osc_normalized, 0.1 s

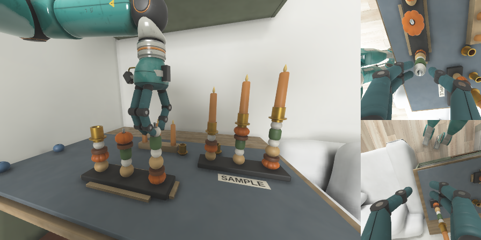R 391 -70 294, 1 -1 -100, -36 93 -1, 34, tips 0 -26 146, 12 25 147, -12 25 147. L 321 309 176, 0 0 -100, 95 32 0, 30, tips 0 24 145, 12 -23 147, -12 -23 146. Base. Head 46 11. Camera 170 67 247, 68 70 -19, 72 -70 0

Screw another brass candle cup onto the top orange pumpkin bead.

[0.000, 0.000, 0.000, 0.000, 0.000, 0.000, 0.46, 0.000, 0.000, 0.000, 0.000, 0.000, 0.000, 0.000, 0.000, 0.000, 0.007, 0.002, 0.073, 0.000, 0.000, 0.000, 0.51, 0.000, 0.009, 0.000, 0.000, -0.010, -0.001, 0.000, -0.012, -0.001, 0.000, 0.000, 0.000, 0.000, 0.000]
